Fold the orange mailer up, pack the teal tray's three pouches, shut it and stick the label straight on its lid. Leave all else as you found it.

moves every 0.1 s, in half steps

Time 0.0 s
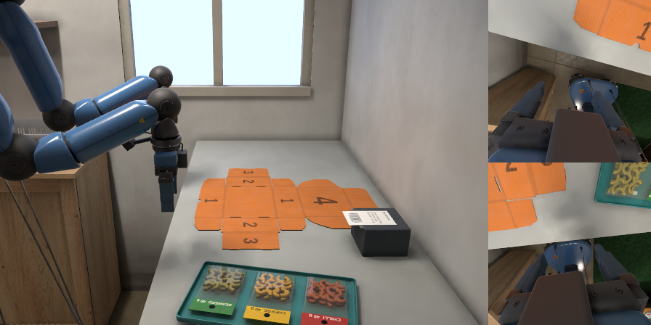C519 R457608493500600500508500400094e385570466 L435610603500600500508500400094e365574571

hold
B502501500
B505505499
B511511497
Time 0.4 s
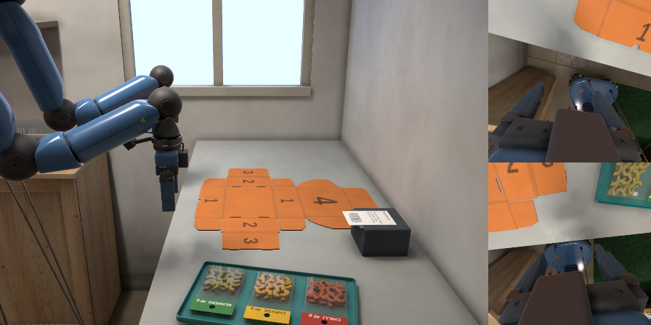C519 R457608494500600500508500400094e385570466 L436609603500600500508500400094e366574571

B517516496
B522521496
B525525495
B529528493
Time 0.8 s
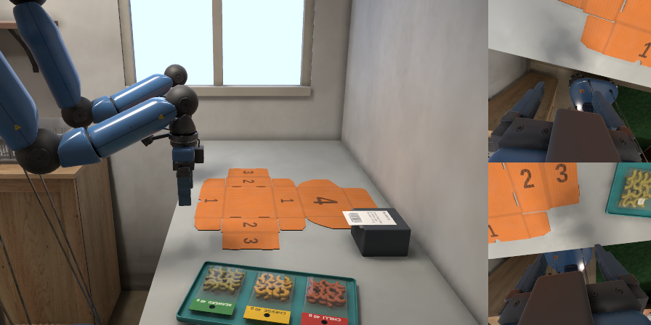C519 R467608503500600500507500400094e393570475 L447610613500600500507500400094e375574580

B532530493
B534532493
B534533493
B534533492
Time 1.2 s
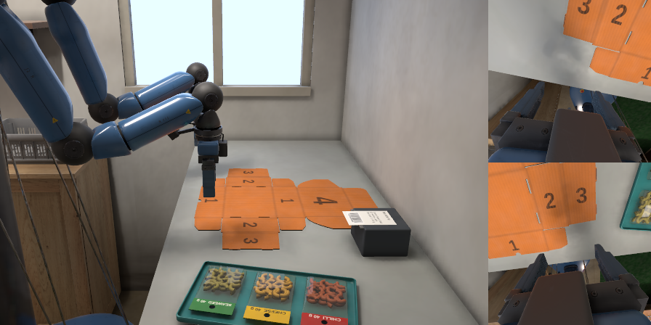C519 R481608515500600500504500400094e406570489 L464610626500600500504500400094e391574595

B534532492
B533531493
B530529494
B526526494
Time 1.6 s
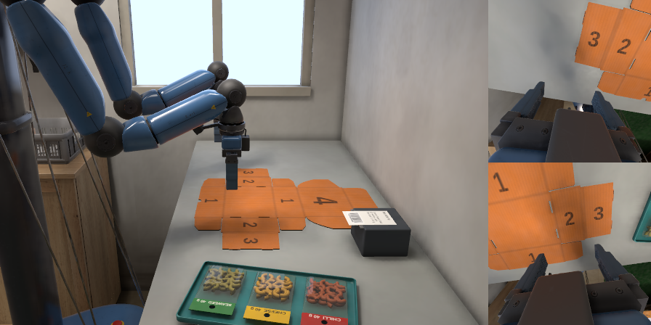C519 R494608527500600500502500400094e419570502 L479610638500600500502500400094e406574608

B523522495
B518517496
B513512497
B508508498
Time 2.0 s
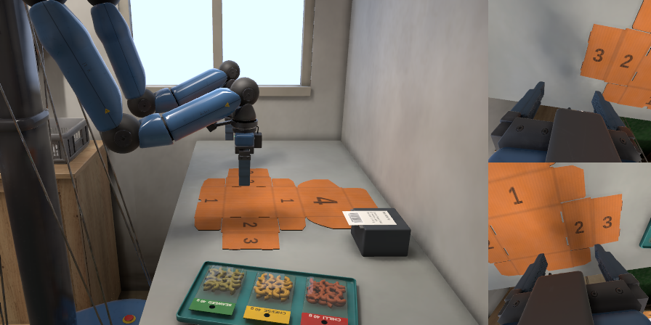C519 R501608533500600500501500400094e427570510 L487610643500600500501500400094e415574616

hold
hold
R492500501500494500460 L501498491500506500486
R469510513500468500460 L520508450500530500500
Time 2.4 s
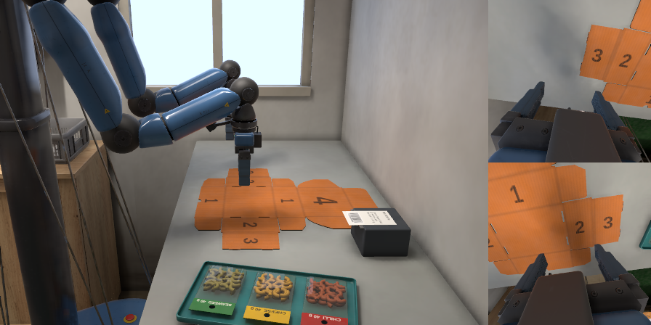C519 R501608533500600500503500400094e427571511 L488610643500600500499500400094e416574617

R446522527500442500460 L543522411500558500500
R438528533500428500460 L550526392500572500500
R434528534500426500460 L551524388500574500500
R431526533500426500460 L551524388499572498500
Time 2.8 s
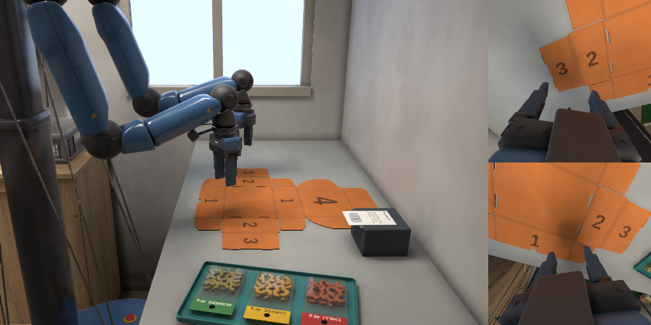C519 R486614541500600499557499418049e416574510 L500616618499600501446500416080e421573612

R433526530500426500460 L551524388499572498500
R433526532500426500460 L551524388499574498500
R433526532501426502500 L551524388498572501500
R433528532501428502500 L551524388498572501500
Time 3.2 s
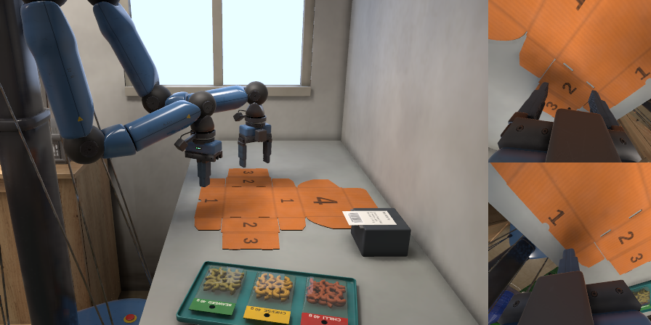C519 R471620548500600499592500462000e405576507 L511621593499600501410500457080e431569605

R438534533503430501500 L552528391499572498500
R448562526502442499500 L545548405499562498500
R462584518500458500500 L534568425499548498500
R480558509500478500500 L518568460497528499500
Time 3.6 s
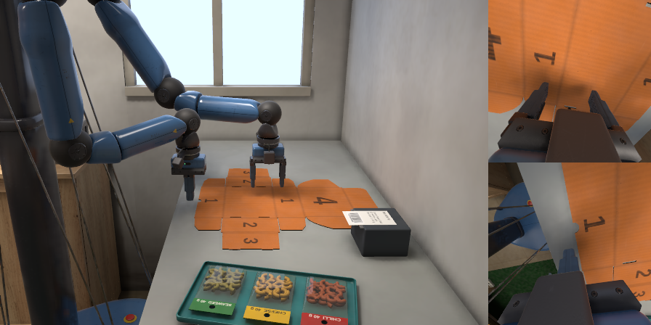C519 R460634552500600500600500500000e398577503 L519633575500600501400500498080e442562596

R494518502 L506556489
L503538501499500498500
L501522502
R500500500 L498518501
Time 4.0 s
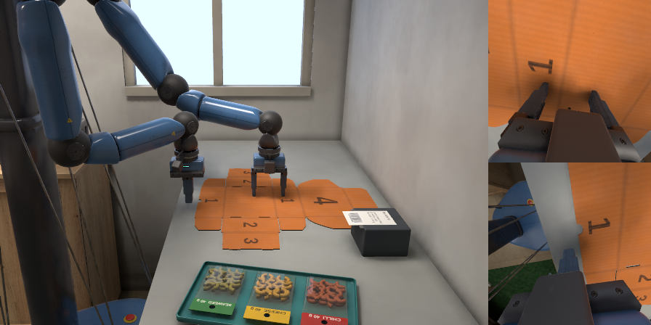C519 R460635553501600500600499501000e397577503 L520639574500600500400500500080e446559595

hold
hold
hold
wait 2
R504500500
